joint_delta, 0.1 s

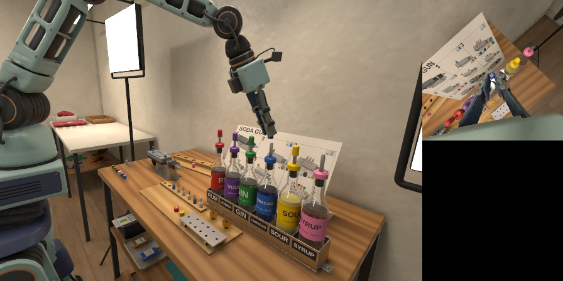R joints 33 28 -10 85 18 43 -25, 551 -398 318, 40 -19 -90, -44 -90 -1, 14. Torso joints 446. Base. Camera 63 -734 422, 63 74 -24, 77 -64 1

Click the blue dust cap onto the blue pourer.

R509501496496498504495486 B500500500
